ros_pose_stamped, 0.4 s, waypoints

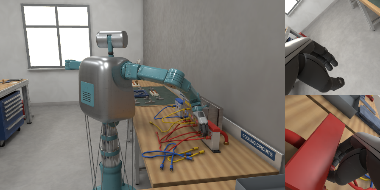R 286 -614 83, 9 -3 -100, -60 -80 -3, 17, tips 11 32 124, 20 64 126, 5 64 126. L 274 504 238, 0 0 -100, -34 -94 0, 28, tips 15 -25 124, 21 -68 125, 4 -69 125. Base. Camera -827 -1318 622, 64 73 -23, 75 -66 -1
right_pose: {position: {x: 0.2858, y: -0.6138, z: 0.0827}, orientation: {x: -0.947, y: 0.317, z: -0.049, w: 0.001}}
right_gripper: {position: 0.0166}
right_thumb: {thumb_x: 0.0115, thumb_y: 0.0322, thumb_z: 0.1240}
right_index: {index_x: 0.0203, index_y: 0.0638, index_z: 0.1256}
right_middle: {middle_x: 0.0049, middle_y: 0.0639, middle_z: 0.1261}
left_pose: {position: {x: 0.2742, y: 0.5044, z: 0.2380}, orientation: {x: -0.985, y: 0.175, z: -0.001, w: 0.001}}
left_gripper: {position: 0.0281}
left_thumb: {thumb_x: 0.0150, thumb_y: -0.0255, thumb_z: 0.1245}
left_index: {index_x: 0.0210, index_y: -0.0685, index_z: 0.1251}
left_middle: {middle_x: 0.0041, middle_y: -0.0687, middle_z: 0.1248}
base: {forward: 0.0000, left: 0.0000, turn_left: 0.000}

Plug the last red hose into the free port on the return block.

right_pose: {position: {x: 0.2871, y: -0.6126, z: 0.0830}, orientation: {x: -0.948, y: 0.316, z: -0.051, w: 0.002}}
right_gripper: {position: 0.0273}
right_thumb: {thumb_x: 0.0148, thumb_y: 0.0269, thumb_z: 0.1247}
right_index: {index_x: 0.0214, index_y: 0.0681, index_z: 0.1253}
right_middle: {middle_x: 0.0039, middle_y: 0.0688, middle_z: 0.1247}
left_pose: {position: {x: 0.2752, y: 0.5041, z: 0.2378}, orientation: {x: -0.985, y: 0.172, z: 0.000, w: 0.000}}
left_thumb: {thumb_x: 0.0150, thumb_y: -0.0238, thumb_z: 0.1247}
left_middle: {middle_x: 0.0039, middle_y: -0.0694, middle_z: 0.1246}
base: {forward: -0.0002, left: 0.0000, turn_left: -0.001}
